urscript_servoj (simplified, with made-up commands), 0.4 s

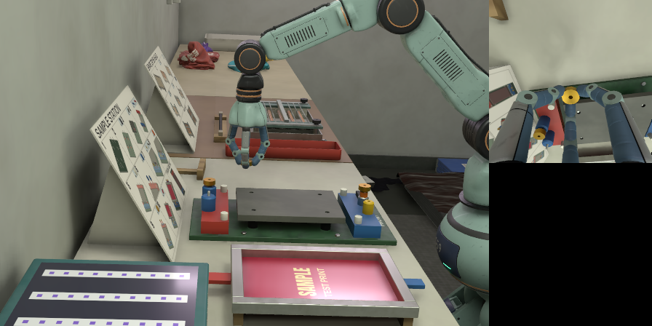R joints 3 28 79 0 64 -146, 544 -34 101, -1 0 -100, -79 61 1, 22, tips 0 -19 147, 17 10 147, -16 9 146. Torso joints 208. Base. Camera 628 1444 561, -5 -95 -30, -100 4 5
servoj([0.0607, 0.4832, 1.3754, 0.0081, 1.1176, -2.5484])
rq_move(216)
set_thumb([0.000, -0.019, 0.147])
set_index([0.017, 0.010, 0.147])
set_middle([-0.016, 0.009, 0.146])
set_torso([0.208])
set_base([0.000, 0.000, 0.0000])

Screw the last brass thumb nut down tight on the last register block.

servoj([-0.0794, 0.5978, 1.1379, -0.0173, 1.2375, -2.6948])
rq_move(243)
set_thumb([0.000, -0.009, 0.142])
set_index([0.005, 0.001, 0.140])
set_middle([-0.005, 0.003, 0.140])
